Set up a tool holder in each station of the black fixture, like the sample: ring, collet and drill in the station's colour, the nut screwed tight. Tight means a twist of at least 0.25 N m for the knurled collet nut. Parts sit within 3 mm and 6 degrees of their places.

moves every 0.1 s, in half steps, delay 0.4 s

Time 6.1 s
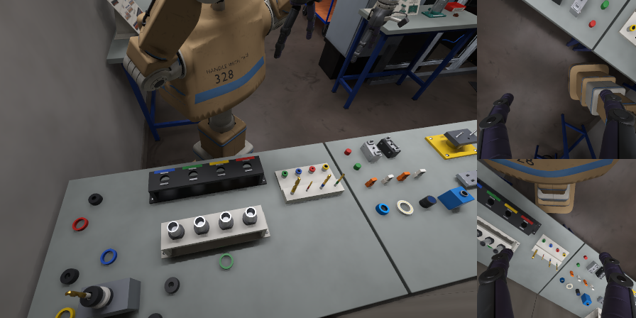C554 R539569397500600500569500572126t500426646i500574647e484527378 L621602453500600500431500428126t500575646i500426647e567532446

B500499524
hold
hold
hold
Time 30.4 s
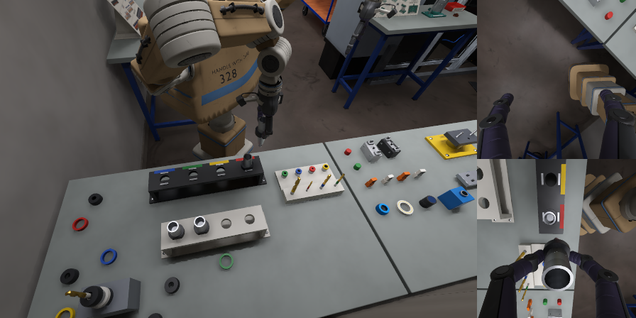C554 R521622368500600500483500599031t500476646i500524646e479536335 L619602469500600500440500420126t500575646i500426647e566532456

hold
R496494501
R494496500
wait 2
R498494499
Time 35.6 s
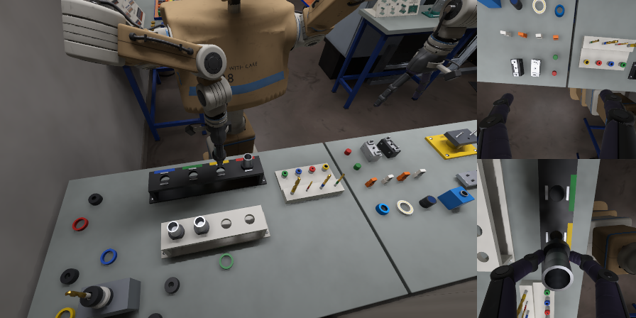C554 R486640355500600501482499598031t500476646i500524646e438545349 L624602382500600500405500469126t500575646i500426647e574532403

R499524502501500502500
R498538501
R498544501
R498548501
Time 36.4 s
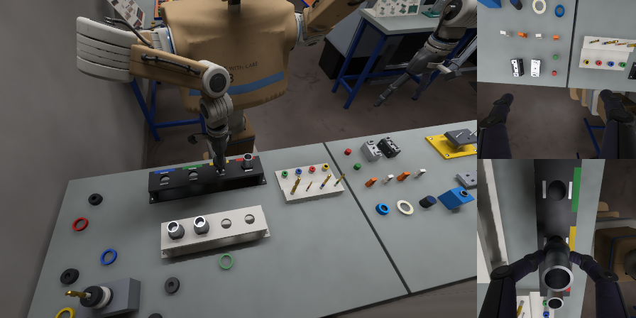C554 R486651355499600502482498598031t500476646i500524646e441553345 L624602382500600500405500469126t500575646i500426647e574532403

hold
R499496504
R498496506
hold
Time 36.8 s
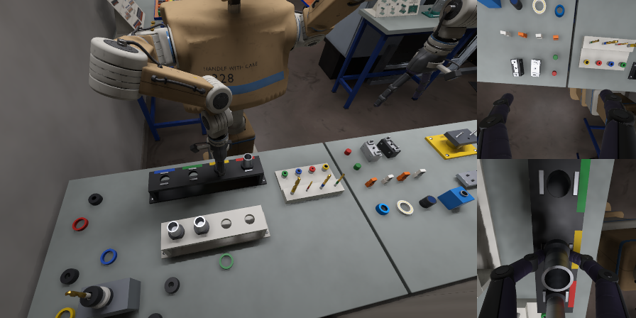C554 R486659355499600502482498598031t500476646i500524646e443558343 L624602382500600500405500469126t500575646i500426647e574532403

hold
hold
R498498501
R498498499
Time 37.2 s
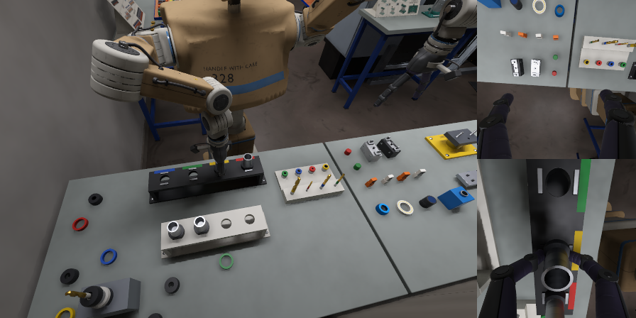C554 R486659355499600501482498598031t500476646i500524646e444559343 L624602382500600500405500469126t500575646i500426647e574532403

hold
R498498499
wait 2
R498500499t500514495i500479492
Rt500499500i500499500
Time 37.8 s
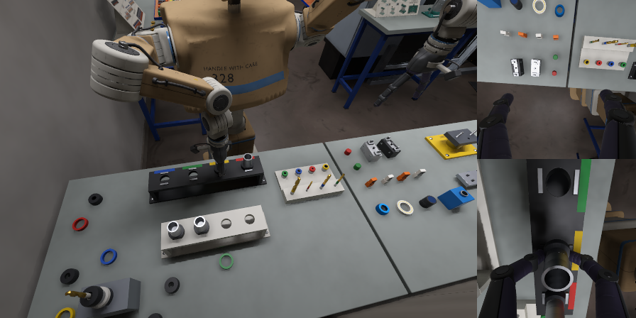C554 R486659355499600502482498598031t500476646i500524646e443559343 L624602383500600500405500469126t500575646i500426647e574532403

Rt500498500i500502500
Rt500496500i500504500
Rt500492500i500509501
Rt500491500i500510501
Rt500494500i500510501
hold
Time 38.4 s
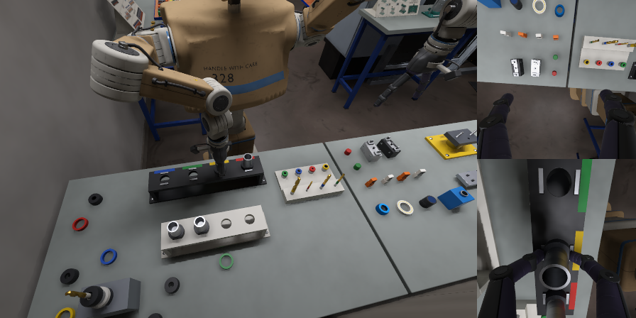C554 R486659355499600502482498598036t500474646i500526646e443559343 L624602383500600500405500469126t500575646i500426647e574532402

Ri500501500
R499498502i500498500
hold
hold
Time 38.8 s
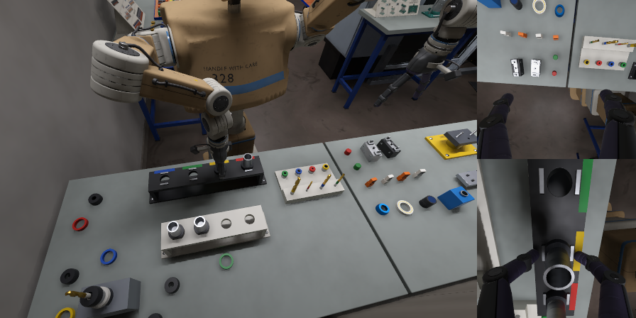C554 R486660355499600501482498598054t500466646i500536647e444559343 L624602382500600500405500469126t500575646i500426647e574532403

hold
R497480503e496482505
R498458501t500501500i500498500
R495432496t500504500i500493499
R491414489t500501500i500499500
R480412469500498500500
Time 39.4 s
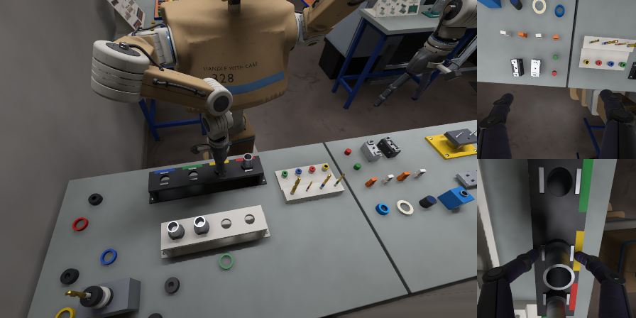C554 R486659355499600501482498598052t500466646i500534647e443557343 L624602382500600500405500469126t500575646i500426647e574532403

R469424448
R460442428
R454460419500500500500e457484511
R450478413e467494505
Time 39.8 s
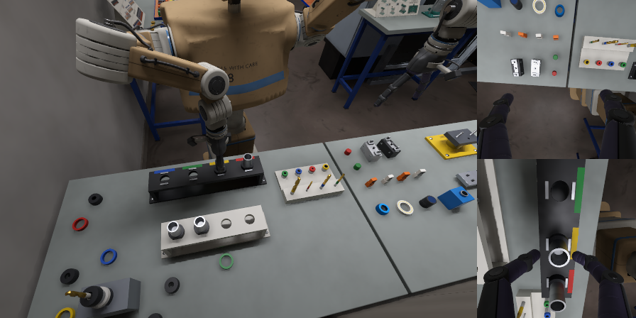C554 R486647354499600501482499598046t500468646i500531646e439549346 L624602383500600500405500469126t500575646i500426647e574531402

R449488409e477502500
R449494409498498499500
R449500409
R449506407496500501500
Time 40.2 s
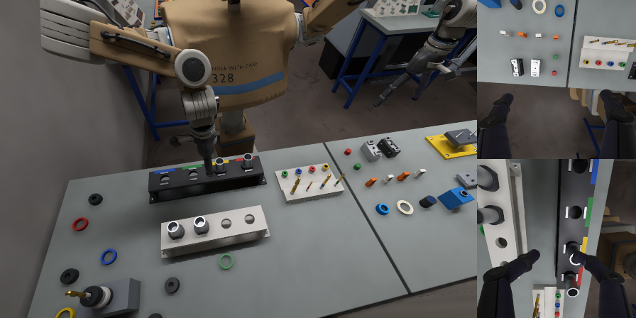C554 R477633337500600502481498598050t500467646i500533647e426543350 L624602382500600500405500469126t500575646i500426647e574532403

R451512409e510534480
R453522416
R460530428e519548476
R475536456
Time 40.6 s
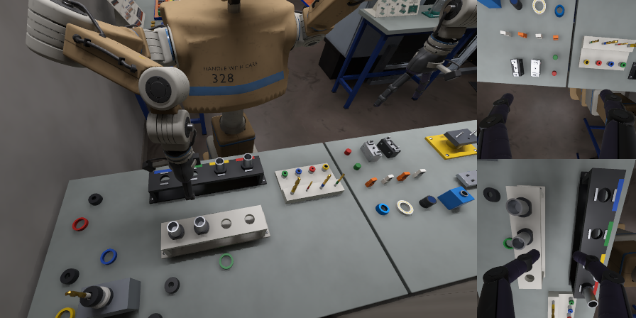C554 R466633317501600502480498598050t500467646i500533647e424546348 L624602382500600500405500469126t500575646i500426647e574532402

R488536482
R497522497
hold
R501500504
